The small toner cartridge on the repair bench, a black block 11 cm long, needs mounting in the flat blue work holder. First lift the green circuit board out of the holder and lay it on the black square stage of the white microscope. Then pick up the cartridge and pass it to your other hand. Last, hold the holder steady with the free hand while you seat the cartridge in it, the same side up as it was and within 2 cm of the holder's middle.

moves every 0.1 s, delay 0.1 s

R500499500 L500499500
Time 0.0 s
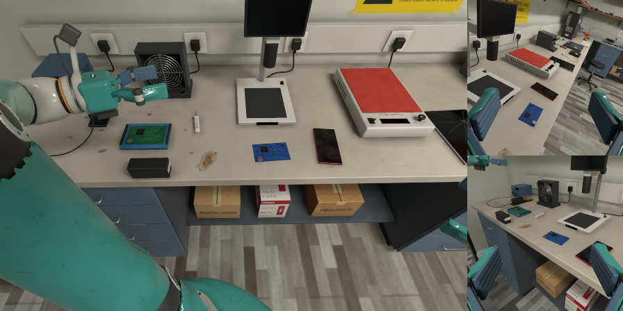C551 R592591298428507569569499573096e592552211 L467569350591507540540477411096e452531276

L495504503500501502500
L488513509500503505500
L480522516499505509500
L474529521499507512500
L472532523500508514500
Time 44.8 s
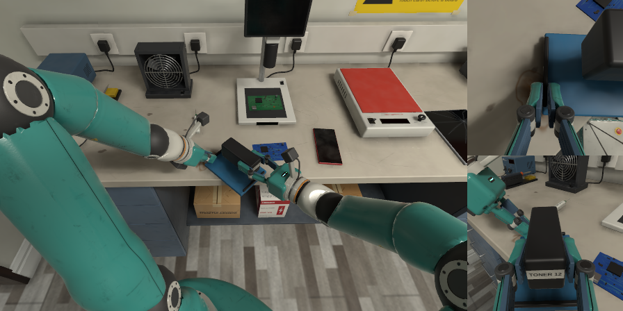C551 R511629346429518569570500572039e561563259 L483641360543579544572500430005e445537294

R496520503
R499514501
R500506500
hold
hold
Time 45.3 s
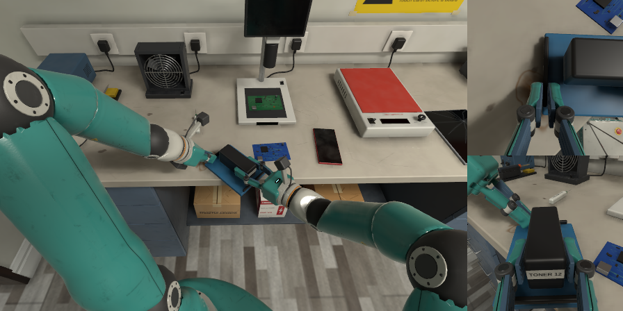C551 R509637348430518569570500571039e560570265 L483641360543579544572500430005e445537294

R500500499500500500527
hold
hold
hold
hold
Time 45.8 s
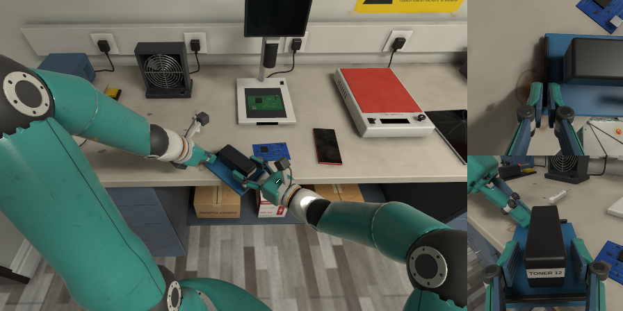C551 R509637348430518569570500571065e560570265 L483641360543579544572500430005e445537294

hold
R503495497
R510489490
R516480484499500499500
R519473481496500496500
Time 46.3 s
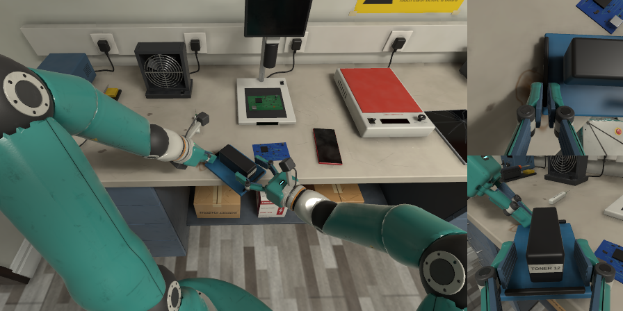C551 R512635345430518569570500571066e562568263 L483641360543579544572500430005e445537294

R520467480493500493500
R519464481491500491500
R516466484491500491500
R512473488492499492500
R508482493494499495500
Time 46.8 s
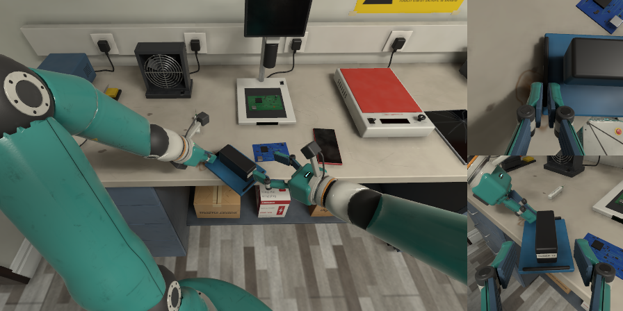C551 R522617335434536566570500571066e565550244 L483641360543579544572500430005e445537294

hold
R500497500500500499500
hold
hold
L487499502500497500500
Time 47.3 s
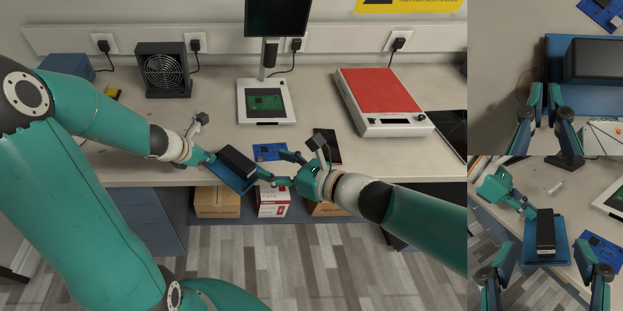C551 R524614334435541564570500571066e564547239 L483641360543579544572500430005e445537294

L475499503500493500500
L467499504500491500500
L465499504500490501500
L465499505500489501500
L466499505500489501500
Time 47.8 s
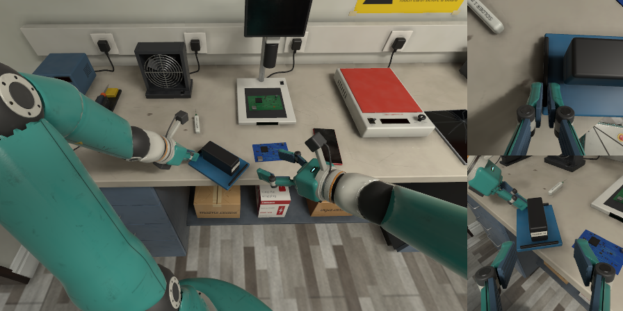C551 R524614334435541564570500571066e565547239 L468641362537579550581500441005e444536292

L466499505500490500500
L466499505500490500500
L466499506500489501500
L466499507500489501500
L465499508499489500500
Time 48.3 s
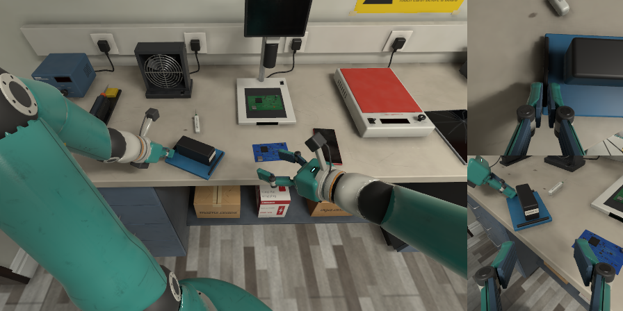C551 R524614334435541564570500571066e564547239 L450641365526578556591500459005e443536291

L466499508499489500500
L466499508500489501500
L467499508500488501500
L467499510500488500500
L466499511500488500500
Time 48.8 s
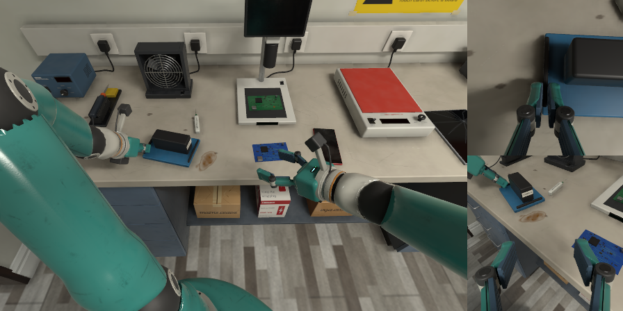C551 R524614334435541564570500571066e564547239 L431641370513579560598500479005e440538294

L467499511500489500500
L468499511500489501500
L471499510500490501500
L477499509500491500500
L487499505
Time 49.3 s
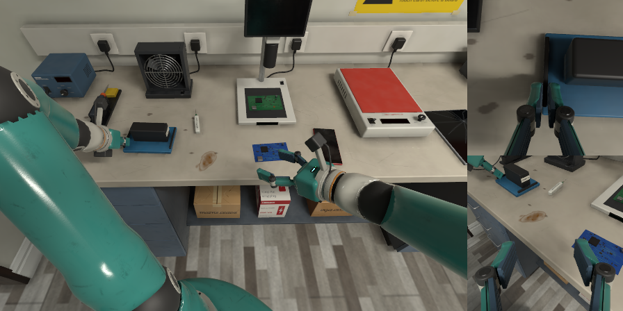C551 R524614334435541564570500571066e565547239 L415641376501579562600500499005e437541298

hold
hold
hold
L500499500500500500511
hold
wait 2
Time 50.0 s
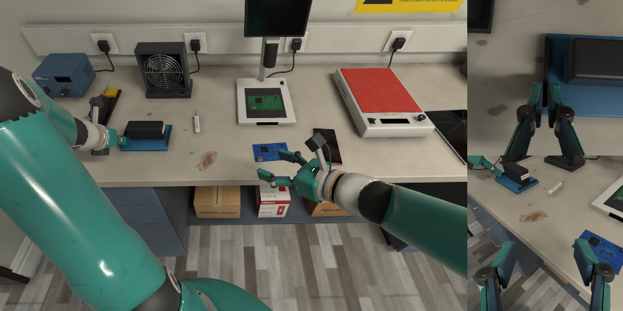C551 R524614334435541564570500571066e565547239 L413641376499579562600500501006e436542299

hold
hold
L500493497
L500480491
R500499499 L500466485
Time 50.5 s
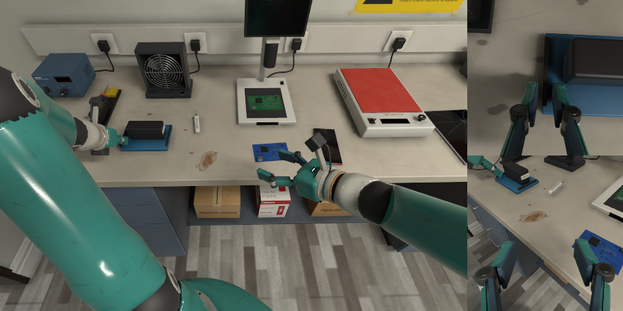C551 R524614334435541564570500571066e565547239 L413640376500579562600500501017e437541298

L501456481
L500456482500500500523
L499464486
L500476491499500500500
L500489496
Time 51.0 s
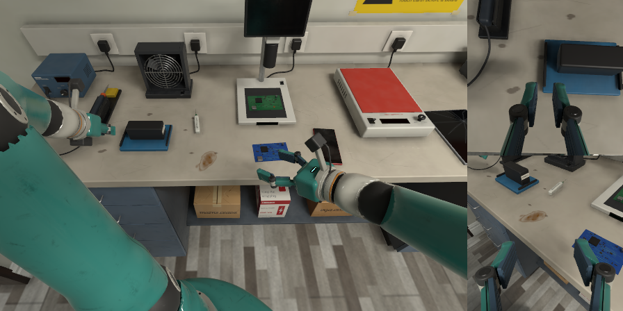C551 R524614334435541564570500571066e564547240 L413620368499578562600500501021e447533283

hold
hold
hold
hold
hold
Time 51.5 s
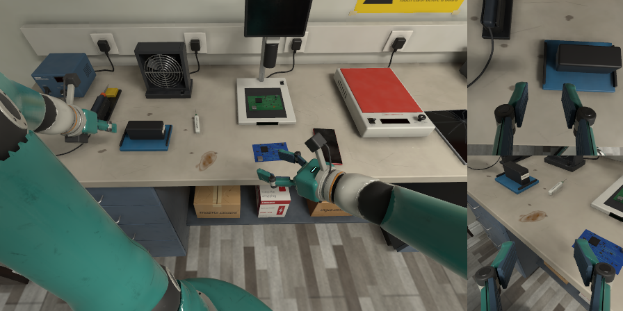C551 R524614334435541564570500571066e565547239 L413617367499579561600500501040e448533281

hold
hold
hold
hold
hold
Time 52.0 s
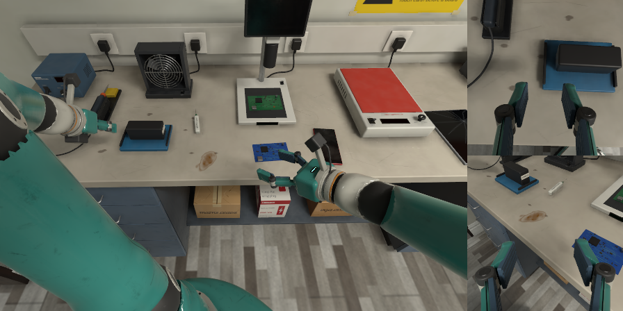C551 R524614334435541564570500571066e565547239 L413617367499579561600500501040e448533281

done
